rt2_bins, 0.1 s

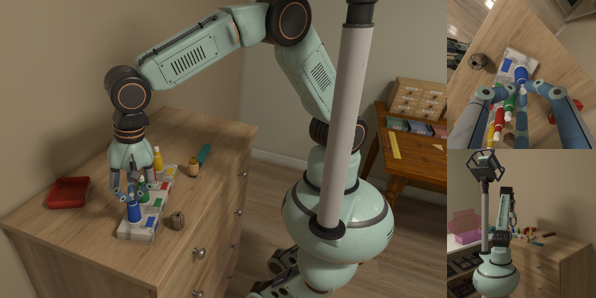R 297 480 108, 4 4 -100, 92 39 5, 7, tips 0 -10 145, 12 7 146, -9 6 146. Base. Camera -140 821 563, 44 -73 -52, -84 -55 6

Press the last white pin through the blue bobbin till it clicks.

0 128 128 129 128 128 128 241 128 127 128 130 129 128 126 129 128 128 128 128
